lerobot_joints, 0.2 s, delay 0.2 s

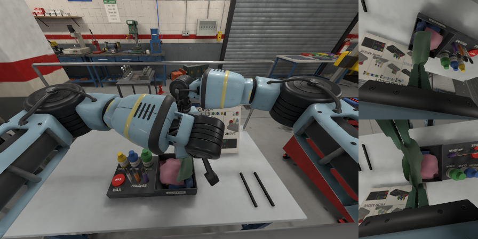R joints 108 14 -99 80 -74 88 -122, 466 -38 1085, -9 -1 -100, -12 99 0, 4. L joints 105 2 -93 112 70 -97 116, 363 -54 1097, 49 5 -87, -12 99 -1, 4. Torso joints 518. Base. Camera 97 -5 1455, 79 -4 -62, -5 -100 0
{"right_j1.pos": 107.6, "right_j2.pos": 13.6, "right_j3.pos": -99.4, "right_j4.pos": 80.2, "right_j5.pos": -74.5, "right_j6.pos": 87.9, "right_j7.pos": -121.7, "right_grip.pos": 3, "left_j1.pos": 105.4, "left_j2.pos": 2.0, "left_j3.pos": -93.1, "left_j4.pos": 111.8, "left_j5.pos": 70.0, "left_j6.pos": -97.1, "left_j7.pos": 116.0, "left_grip.pos": 3, "t1.pos": 517.7, "forward.pos": 0.0, "left.pos": 0.0, "turn_left.pos": 0.0}

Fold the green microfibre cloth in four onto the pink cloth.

{"right_j1.pos": 106.1, "right_j2.pos": 10.0, "right_j3.pos": -99.6, "right_j4.pos": 77.3, "right_j5.pos": -75.3, "right_j6.pos": 86.9, "right_j7.pos": -120.5, "right_grip.pos": 4, "left_j1.pos": 104.2, "left_j2.pos": 6.4, "left_j3.pos": -94.6, "left_j4.pos": 116.7, "left_j5.pos": 67.8, "left_j6.pos": -96.2, "left_j7.pos": 116.2, "left_grip.pos": 3, "t1.pos": 517.8, "forward.pos": 0.0, "left.pos": 0.1, "turn_left.pos": 0.0}
